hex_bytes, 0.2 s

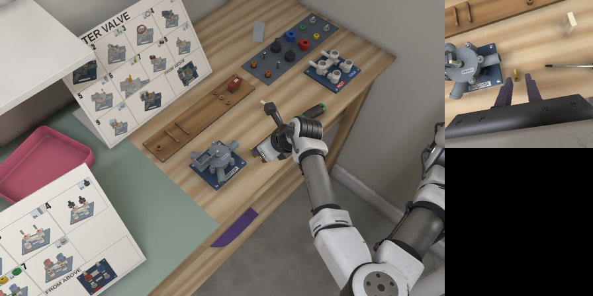R 103 887 577, -35 86 38, 73 0 68, 27. Base. Camera 931, 0 84 55, 100 0 0

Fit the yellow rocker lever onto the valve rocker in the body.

7AA7AF89C800800800CB1800800800
